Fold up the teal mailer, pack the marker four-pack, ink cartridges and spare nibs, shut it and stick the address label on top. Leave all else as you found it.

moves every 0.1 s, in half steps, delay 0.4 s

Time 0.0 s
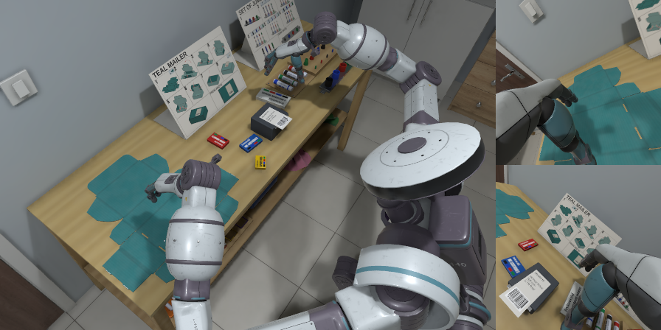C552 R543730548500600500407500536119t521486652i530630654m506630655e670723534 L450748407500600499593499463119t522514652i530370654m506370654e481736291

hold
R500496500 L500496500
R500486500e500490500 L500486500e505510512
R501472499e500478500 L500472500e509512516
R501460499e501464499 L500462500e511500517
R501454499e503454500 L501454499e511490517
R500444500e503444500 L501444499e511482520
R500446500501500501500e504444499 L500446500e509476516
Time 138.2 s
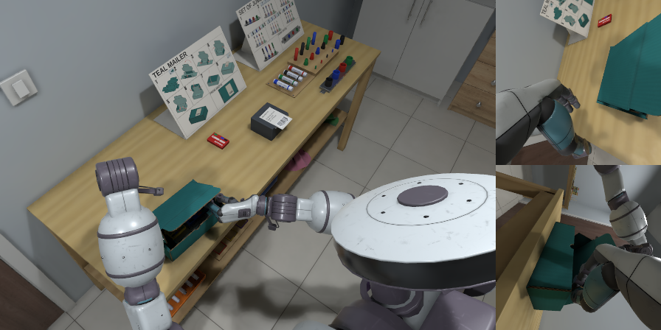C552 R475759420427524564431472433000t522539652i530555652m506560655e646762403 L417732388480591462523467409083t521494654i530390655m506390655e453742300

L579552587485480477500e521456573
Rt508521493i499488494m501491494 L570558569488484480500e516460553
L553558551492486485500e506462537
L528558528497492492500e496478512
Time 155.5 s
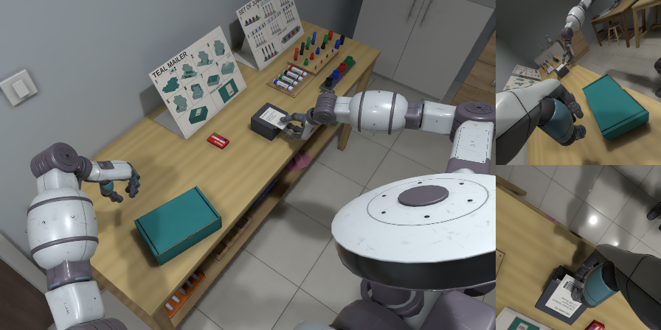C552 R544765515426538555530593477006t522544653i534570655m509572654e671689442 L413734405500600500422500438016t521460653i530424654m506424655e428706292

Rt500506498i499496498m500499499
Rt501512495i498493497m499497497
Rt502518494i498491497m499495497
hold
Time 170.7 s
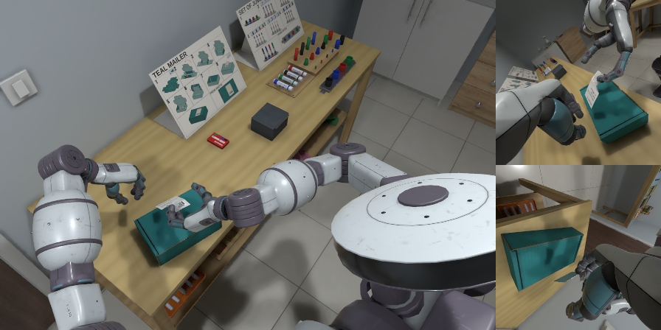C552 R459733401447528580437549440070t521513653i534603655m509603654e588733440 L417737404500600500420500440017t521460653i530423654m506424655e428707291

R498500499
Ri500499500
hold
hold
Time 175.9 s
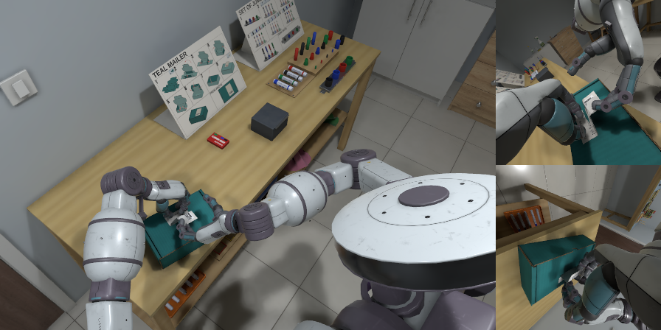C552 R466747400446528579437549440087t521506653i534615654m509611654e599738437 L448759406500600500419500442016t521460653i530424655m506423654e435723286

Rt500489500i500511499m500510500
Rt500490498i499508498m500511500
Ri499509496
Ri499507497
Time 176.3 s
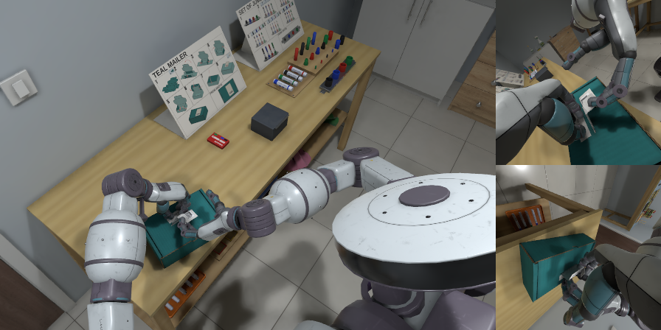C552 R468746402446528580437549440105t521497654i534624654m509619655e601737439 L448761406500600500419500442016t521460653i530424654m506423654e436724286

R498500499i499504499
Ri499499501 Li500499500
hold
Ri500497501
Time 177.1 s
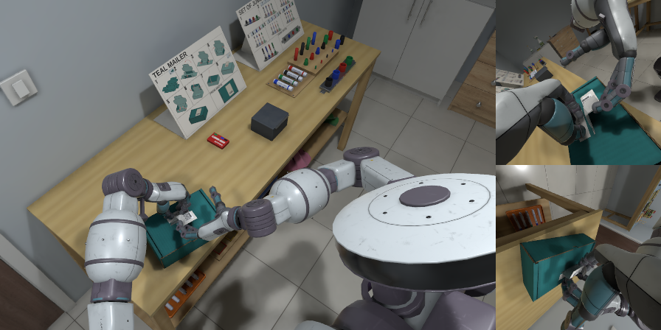C552 R468746402446528580437550440119t521487652i533631653m509630655e600737439 L448761406500600500419500442016t521460653i530424654m506423654e436724286

Ri500493502
Ri500492502
Ri500492502
Ri500491502 Lt501502500
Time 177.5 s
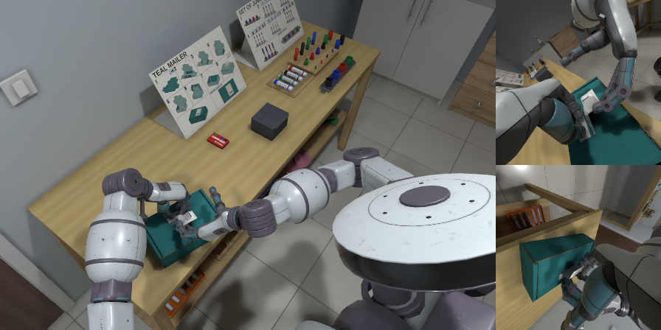C552 R468746402446528580437549440119t521487652i533628654m509630655e600737439 L448761406500600500418500442016t521460653i530424654m506424655e436724286

Ri501503500
Ri501505500 Lt500502500m500499500
Ri501509498
Ri500506498
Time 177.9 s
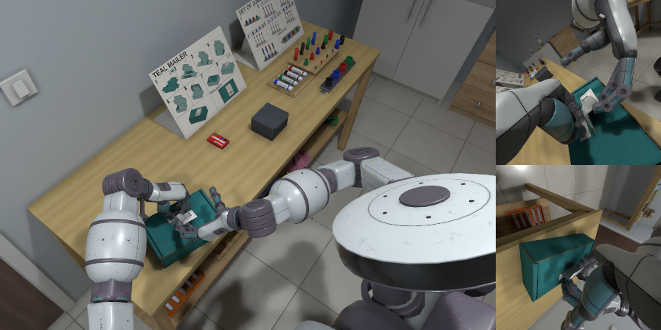C552 R468746402446528580437549440118t521487652i533621656m509630655e600737439 L448761406500600500419500442015t522460653i530424654m506424655e436724286

hold
hold
hold
hold
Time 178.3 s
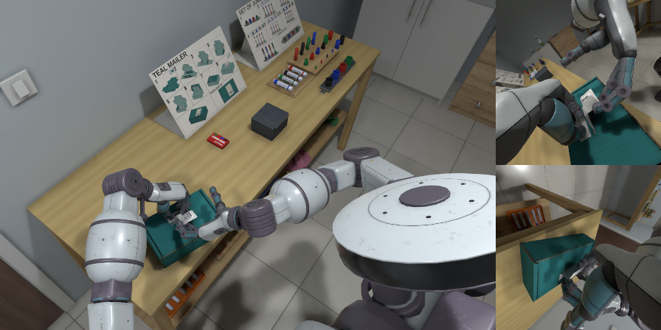C552 R468746402446528580437549440119t521487652i534628654m509630655e601737439 L448761406500600500419500442016t522460653i530424654m506424654e436724286

hold
hold
Lm499499500
Lt499502501
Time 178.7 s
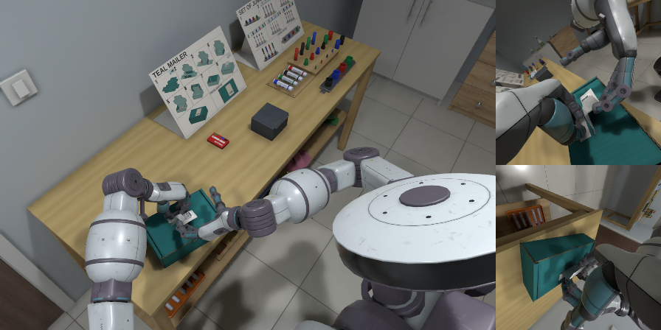C552 R468746402446528580437549440119t521487652i534629654m509630655e601737439 L448761406500600500419500442016t522460653i530424654m506424654e436724286

hold
hold
Lm501500500
Lt500503501
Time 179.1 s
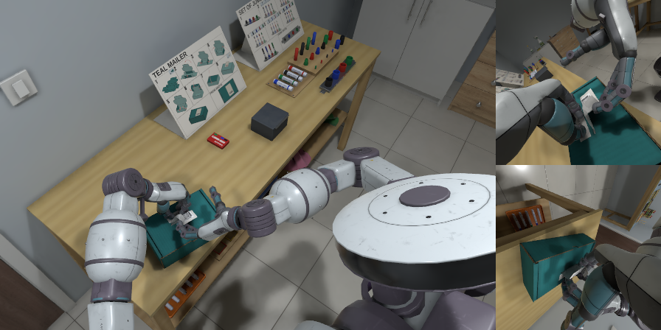C552 R468746402446528580437549440119t521487652i534629654m509630655e600737439 L448761406500600500419500442016t522460653i530424654m505424654e436724286

hold
hold
hold
hold
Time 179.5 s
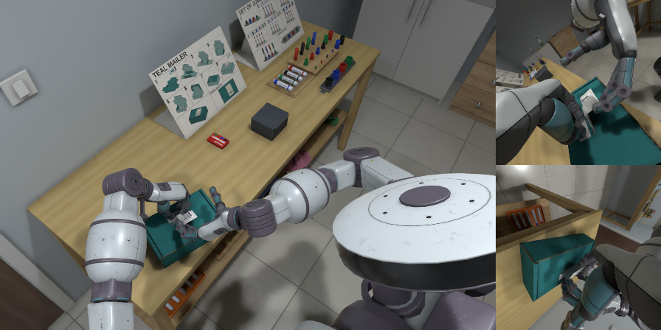C552 R468746402446528580437549440119t521487652i534629654m509630655e600737439 L448761406500600500419499442016t521460653i530424654m506423654e436724286

hold
Lt499504500
Rm501500499
hold
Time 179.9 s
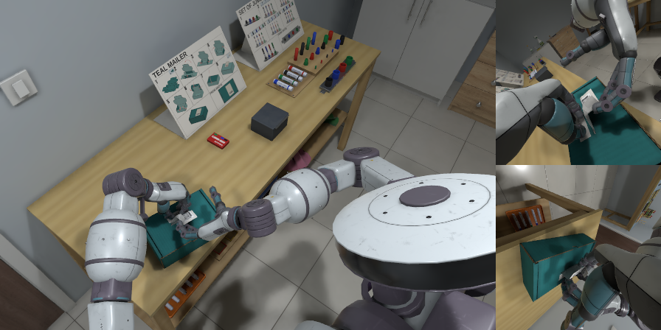C552 R468746402446528580437549440119t521487652i534629654m509630655e600737439 L448761406500600499419499442016t521460653i530424654m506423654e436724286

hold
Lt500499500i500501500
Rm500499501 Lt501493499i500504499m500502500
Lt501488497i500507498m500504499
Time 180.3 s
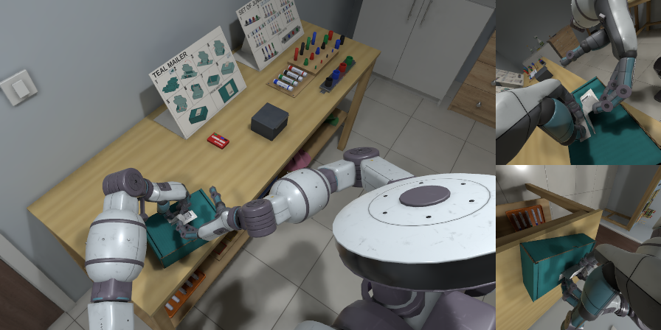C552 R468746402446528580437549440119t521487652i534629654m509630654e601737439 L448761406500600500419499442016t521460653i530424654m506423654e436724286

Rm499499501 Lt501488497i500507498
Lt500493498i500503499
Lt500499500i500499500
Lt500504501i500497501m500498501
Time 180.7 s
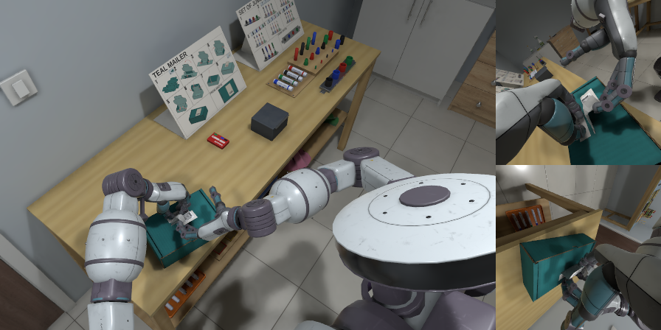C552 R468746402446528580437549440119t521487652i534629654m510631654e600737439 L448761406500600500419499442013t522459653i530426654m506424654e436724286

Lt499506501i500496501
Lt499507502
Lt499506502i500496501m500497501
Lt499506502
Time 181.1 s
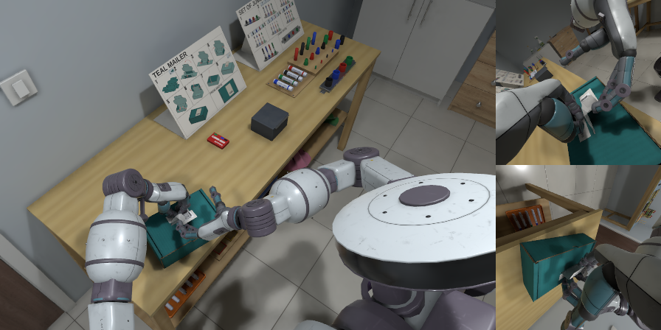C552 R468746402446528580437549440119t521487652i534629654m509630655e601737439 L448762406500600500418500442000t522449650i530430652m506428653e436724286

Li500497501m500498501
hold
Li500498501
Rm501500500 Lt500506502
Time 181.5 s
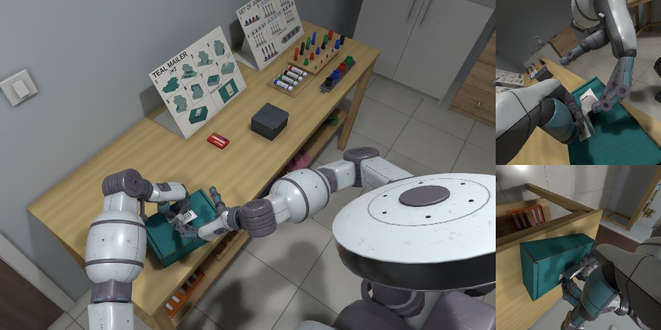C552 R468746402446528580437549440119t521487652i534629654m509630655e600737439 L448761406500600500419500442006t522453651i530427653m506426653e436724286

Li500498501
hold
Lm500499501
hold
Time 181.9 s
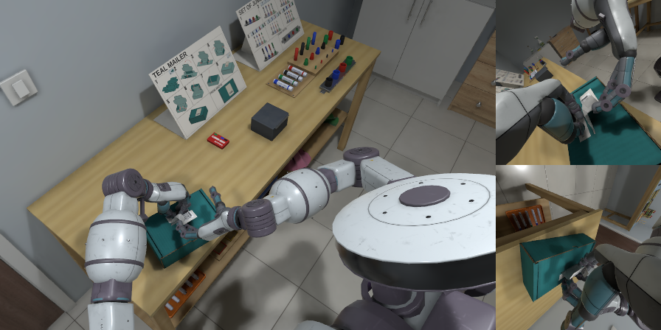C552 R468746402446528580437549440119t521487652i534629654m509630655e600737439 L448761406500600500419500442007t522454651i530427653m506426653e436724286

hold
hold
hold
hold
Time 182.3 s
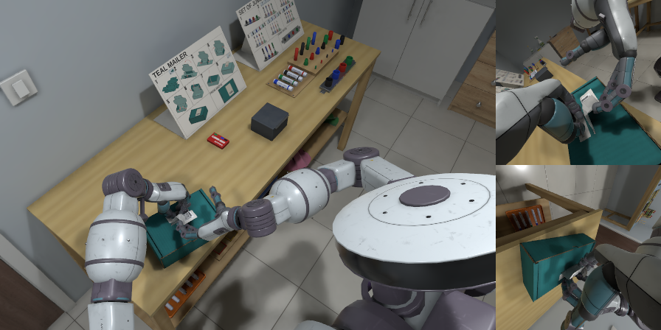C552 R468746402446528580437549440119t521487652i534629654m509630655e601737439 L448761406500600500419500442008t522454652i530426654m506425654e436724286

Rm499500500
hold
hold
hold
hold
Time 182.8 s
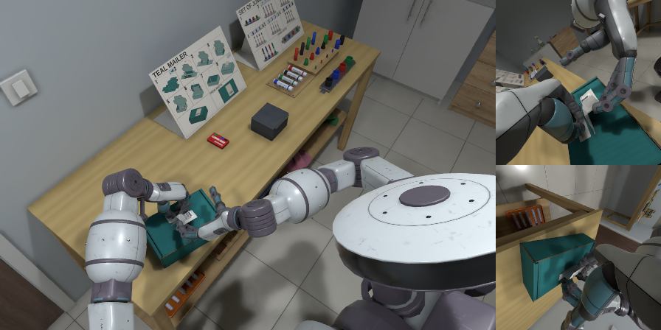C552 R468746402446528580437549440119t521487652i534629654m509630655e601737439 L448761406500600500419500442009t522455652i530426654m506425654e436724286

hold
hold
Rm501499499
hold
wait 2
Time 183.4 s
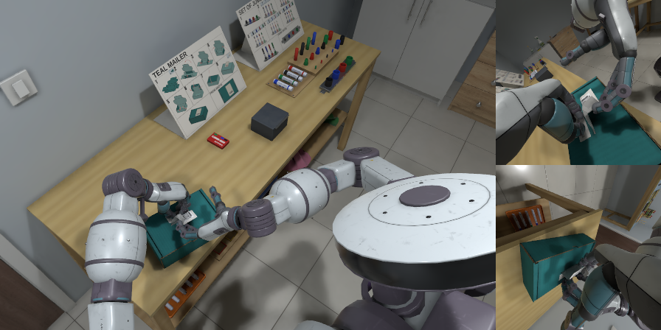C552 R468746402446528580437549440119t521487652i534629654m508630655e600737439 L448761406500600500419500442009t522455652i530426654m506425654e436724286

Rm500500501
hold
hold
hold
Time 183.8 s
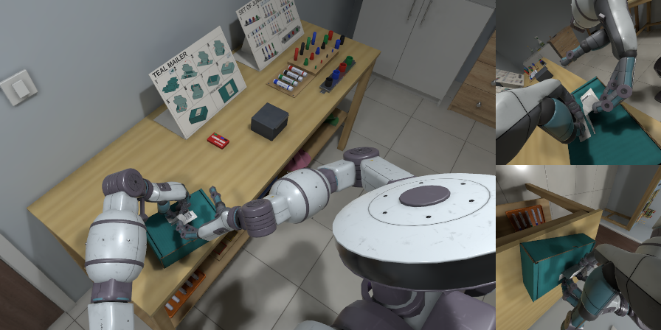C552 R468746402446528580437549440119t521487652i534629654m509630654e600737439 L448761406500600500419500442009t522455652i530426654m506425654e436724286

hold
hold
hold
hold
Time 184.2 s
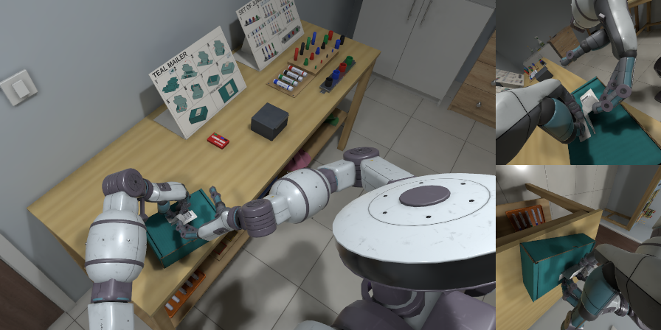C552 R468746402446528580437549440119t521487652i534629654m509630654e600737439 L448761406500600500419500442009t522455652i530426654m506425654e436724286

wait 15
Rm500499500
hold
hold
hold
Rm499499501
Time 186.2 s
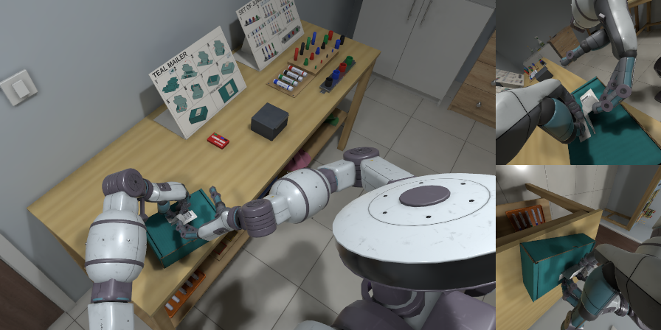C552 R468746402446528580437549440119t521487652i534629654m509630654e600737439 L448761406500600500419500442009t522455652i530426654m506425654e436724286

hold
hold
hold
Rm501500500
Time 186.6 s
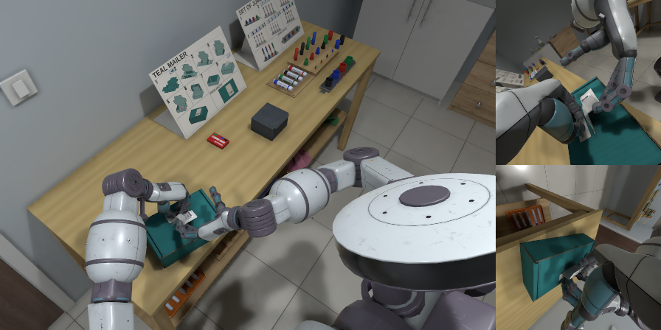C552 R468746402446528580437549440119t521487652i534629654m509630655e600737439 L448761406500600500419500442009t522455652i530426654m506425654e436724286

hold
Rm501500499
hold
hold
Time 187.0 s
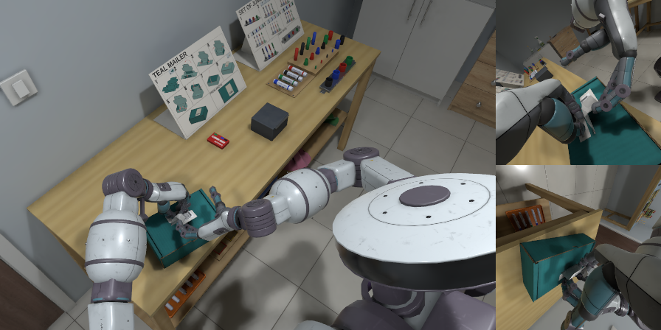C552 R468746402446528580437549440119t521487652i534629654m508630655e600737439 L448761406500600500419500442009t522455652i530426654m506425654e436724286

hold
hold
hold
hold
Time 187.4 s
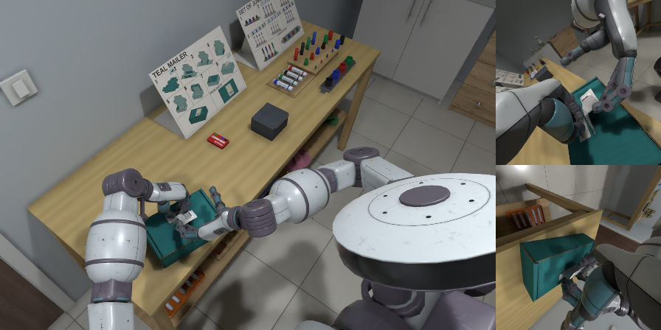C552 R468746402446528580437549440119t521487652i534629654m509630654e600737439 L448761406500600500419500442009t522455652i530426654m506425654e436724286

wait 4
R497500496
R495500493
R494502490
R496502489m500501501
R501502489
R501500489
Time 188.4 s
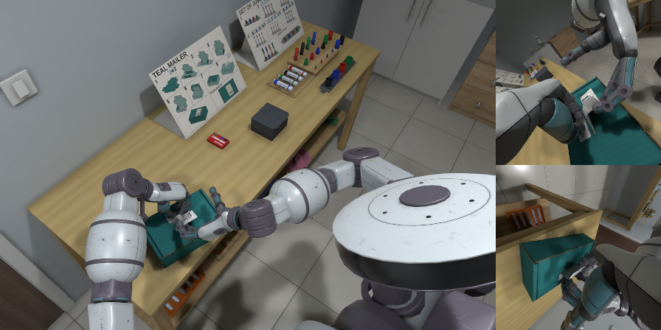C552 R468746401446528580437549440119t521487652i534629654m509630654e600737438 L448761406500600500419500442009t522455652i530426654m506425654e436724286

R503500490
R503500490
R504500488m499499499
R505500487
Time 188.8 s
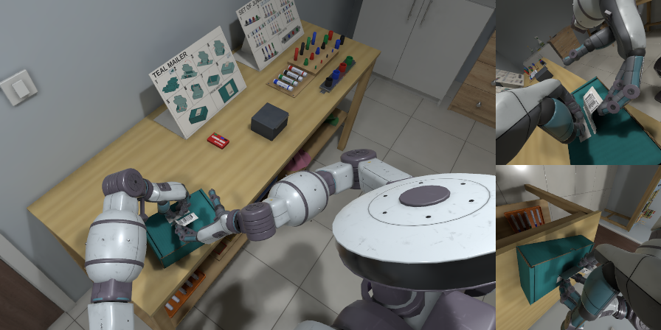C552 R467746399446528580437549440119t521487652i534629654m509631655e599738437 L448761406500600500419500442009t522455652i530426654m506425654e436724286

R497500501 L500500500
Rm498499499
hold
Rm499500500 Li500499500
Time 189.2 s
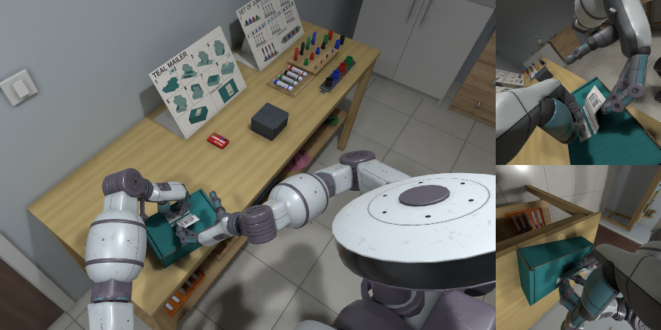C552 R468746397447528580437550441119t521487652i534629654m510631655e598739436 L448761406500600500418500442009t523455652i530426654m506425654e436724286

hold
R500500500 Lt499501500
Lt499502500m500499500
hold
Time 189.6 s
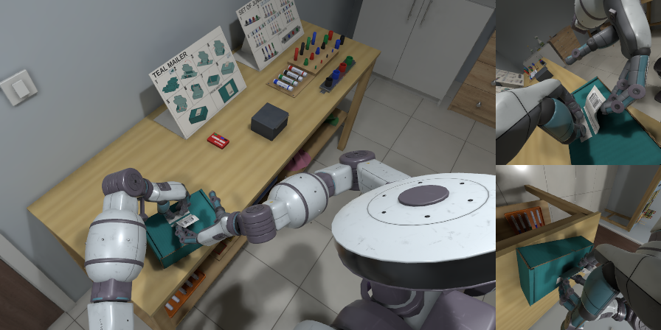C552 R468746398446528580437550440119t521487652i534630654m509630654e598739437 L448761406500600500419500442013t522458653i530425654m506425654e436724286

Lt499503500
hold
Rm501500500
Lt499502501
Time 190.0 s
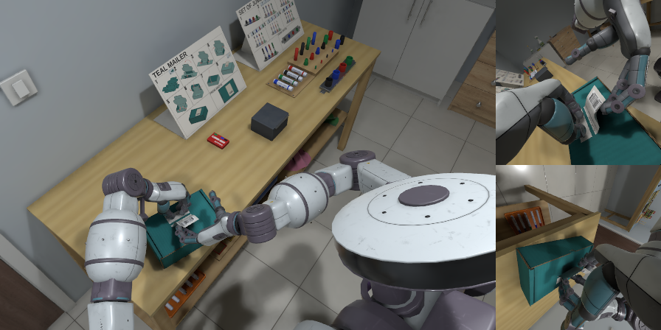C552 R468746398446528580437550440119t521487652i534629654m508630654e598739437 L448761406500600500419500442014t522459653i530424654m506424654e436724286

hold
Rm500501500
hold
Lt499501500
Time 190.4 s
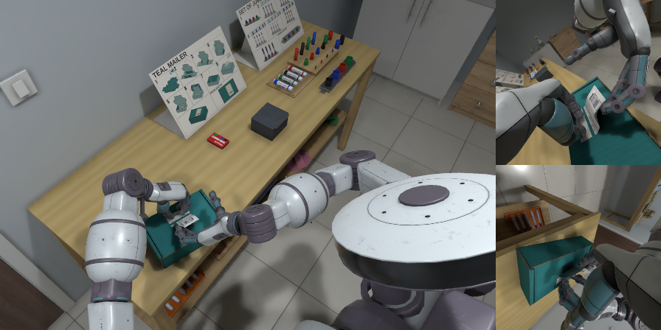C552 R468746398446528580437550440119t521487652i534629654m509630654e598739437 L448761406500600500419500442016t522460653i530424654m506424654e436724286

hold
hold
hold
hold
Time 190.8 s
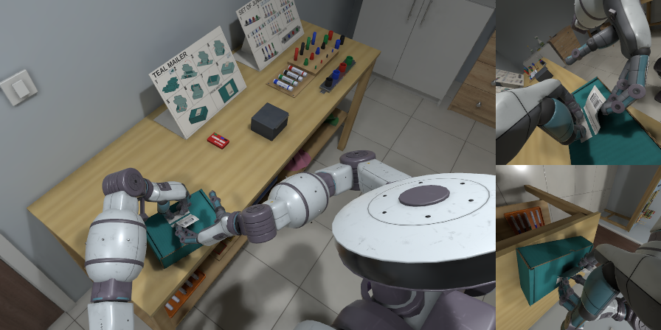C552 R468746398446528580437549440119t521487652i534630654m509631654e598739437 L448761406500600500419500442016t521460653i530424654m506424654e436724286

Rm500499500
hold
hold
Rm500500501
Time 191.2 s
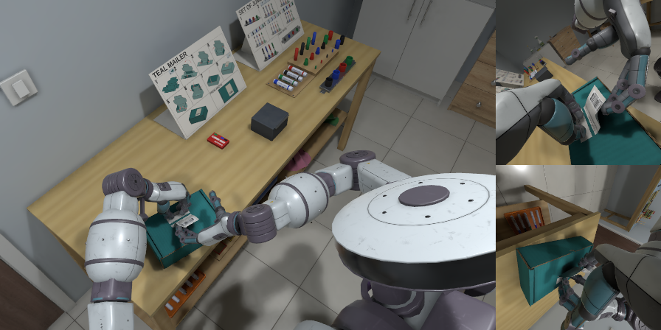C552 R468746398446528580437549440119t521487652i534629654m509631654e598739437 L448761406500600500419500442016t521460653i530424654m506424654e436724286

hold
hold
R498500499 L498510499
L498518499
